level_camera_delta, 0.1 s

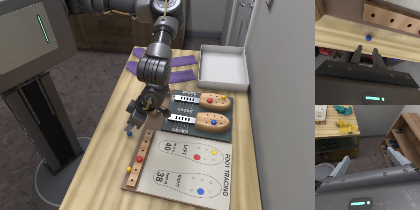R -775 382 200, 69 58 -43, -27 -34 -90, 110. L -123 672 582, -48 86 13, -26 0 -97, 32. Base. Camera 1558, -2 70 71, 100 3 0

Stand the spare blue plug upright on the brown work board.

R500500501500500500500 L500511501500500500500
